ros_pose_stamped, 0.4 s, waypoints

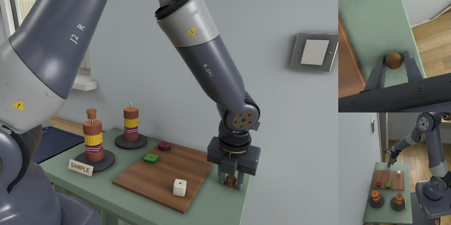R 364 -345 15, 29 -8 -96, -24 -97 1, 33. Camera -116 -294 347, 92 24 -32, 26 -96 5
pose: {position: {x: 0.3643, y: -0.3446, z: 0.0148}, orientation: {x: 0.981, y: -0.120, z: 0.148, w: 0.022}}
gripper: {position: 0.0334}

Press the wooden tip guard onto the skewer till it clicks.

pose: {position: {x: 0.3643, y: -0.3439, z: 0.0147}, orientation: {x: 0.981, y: -0.120, z: 0.148, w: 0.023}}
gripper: {position: 0.0164}
